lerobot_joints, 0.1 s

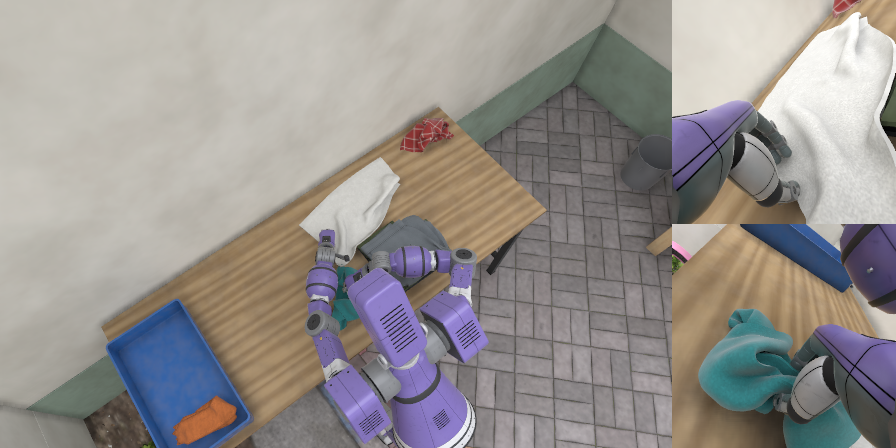R joints 66 50 -61 115 68 -56 -17, 420 -86 47, 0 0 -100, 33 94 0, 9, tips 14 38 122, 16 62 125, 4 62 125, -12 59 122. L joints 86 -8 -69 36 44 -34 12, 659 -135 19, 13 -9 -99, -81 57 -16, 30, tips 14 -25 124, 21 -69 126, 4 -69 126, -12 -70 121. Torso joints 425. Base. Camera -87 275 1983, 37 -22 -90, -59 -80 -5
{"right_j1.pos": 66.5, "right_j2.pos": 49.7, "right_j3.pos": -60.5, "right_j4.pos": 114.6, "right_j5.pos": 68.2, "right_j6.pos": -56.3, "right_j7.pos": -17.4, "right_grip.pos": 9, "right_thumb_x.pos": 14.0, "right_thumb_y.pos": 37.8, "right_thumb_z.pos": 122.5, "right_index_x.pos": 15.8, "right_index_y.pos": 62.0, "right_index_z.pos": 125.1, "right_middle_x.pos": 4.4, "right_middle_y.pos": 61.7, "right_middle_z.pos": 124.6, "right_ring_x.pos": -12.4, "right_ring_y.pos": 59.2, "right_ring_z.pos": 122.2, "left_j1.pos": 86.2, "left_j2.pos": -7.8, "left_j3.pos": -68.8, "left_j4.pos": 36.2, "left_j5.pos": 43.7, "left_j6.pos": -34.3, "left_j7.pos": 12.1, "left_grip.pos": 31, "left_thumb_x.pos": 14.4, "left_thumb_y.pos": -24.7, "left_thumb_z.pos": 124.0, "left_index_x.pos": 21.0, "left_index_y.pos": -69.3, "left_index_z.pos": 125.6, "left_middle_x.pos": 4.0, "left_middle_y.pos": -69.4, "left_middle_z.pos": 125.5, "left_ring_x.pos": -12.3, "left_ring_y.pos": -70.3, "left_ring_z.pos": 121.4, "t1.pos": 425.5, "forward.pos": 0.0, "left.pos": 0.0, "turn_left.pos": 0.0}

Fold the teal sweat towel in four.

{"right_j1.pos": 66.6, "right_j2.pos": 49.8, "right_j3.pos": -60.4, "right_j4.pos": 115.6, "right_j5.pos": 67.8, "right_j6.pos": -56.8, "right_j7.pos": -16.3, "right_grip.pos": 0, "right_thumb_x.pos": 20.1, "right_thumb_y.pos": 71.0, "right_thumb_z.pos": 105.2, "right_index_x.pos": 19.6, "right_index_y.pos": 38.7, "right_index_z.pos": 116.1, "right_middle_x.pos": 4.8, "right_middle_y.pos": 51.2, "right_middle_z.pos": 120.5, "right_ring_x.pos": -12.0, "right_ring_y.pos": 55.9, "right_ring_z.pos": 121.1, "left_j1.pos": 85.2, "left_j2.pos": -8.2, "left_j3.pos": -68.9, "left_j4.pos": 34.3, "left_j5.pos": 43.9, "left_j6.pos": -32.5, "left_j7.pos": 11.3, "left_grip.pos": 48, "left_thumb_x.pos": 17.5, "left_thumb_y.pos": -8.7, "left_thumb_z.pos": 126.2, "left_index_x.pos": 21.0, "left_index_y.pos": -69.5, "left_index_z.pos": 125.6, "left_middle_x.pos": 4.0, "left_middle_y.pos": -70.2, "left_middle_z.pos": 125.0, "left_ring_x.pos": -12.3, "left_ring_y.pos": -70.0, "left_ring_z.pos": 121.4, "t1.pos": 424.9, "forward.pos": -0.1, "left.pos": 0.2, "turn_left.pos": 0.0}
